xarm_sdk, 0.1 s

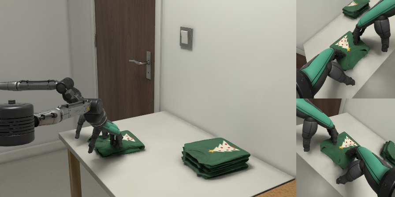R 663 -55 44, -14 20 -97, 95 31 -7, 91, tips 15 -6 124, 21 100 125, 4 100 125, -12 100 122, -28 99 105. L 662 62 41, -14 -20 -97, -95 30 8, 90, tips 15 6 124, 21 -99 126, 4 -100 126, -12 -100 122, -28 -100 104. Base. Camera 250 -1135 593, 47 83 -30, 87 -49 1
right.set_servo_cartesian([663.1, -54.7, 43.8, -176.0, -13.5, 107.0])
right.set_gripper_position(805)
right.move_thumb(14.6, -6.2, 124.1)
right.move_index(20.7, 99.7, 125.2)
right.move_middle(4.0, 99.6, 125.4)
right.move_ring(-12.5, 100.0, 121.9)
right.move_little(-27.7, 98.5, 105.4)
left.set_servo_cartesian([662.0, 61.8, 40.7, 175.3, -13.3, -106.6])
left.set_gripper_position(800)
left.move_thumb(14.8, 6.0, 124.5)
left.move_index(21.3, -99.1, 125.9)
left.move_middle(3.8, -99.5, 125.6)
left.move_ring(-12.4, -99.8, 122.0)
left.move_little(-27.6, -99.6, 104.4)
base.move(0.0, 0.0, 0.0)

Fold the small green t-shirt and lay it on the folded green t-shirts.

right.set_servo_cartesian([663.4, -54.7, 38.3, -176.0, -13.5, 107.0])
right.set_gripper_position(799)
right.move_thumb(14.7, -6.1, 124.2)
right.move_index(20.6, 99.7, 125.2)
right.move_middle(4.1, 98.9, 125.4)
right.move_ring(-12.4, 100.2, 121.8)
right.move_little(-27.8, 99.5, 104.9)
left.set_servo_cartesian([661.4, 61.4, 35.2, 175.3, -13.3, -106.6])
left.set_gripper_position(796)
left.move_thumb(14.9, 5.9, 124.5)
left.move_index(21.2, -98.2, 125.8)
left.move_ring(-12.4, -100.0, 122.0)
left.move_little(-27.6, -99.4, 104.5)
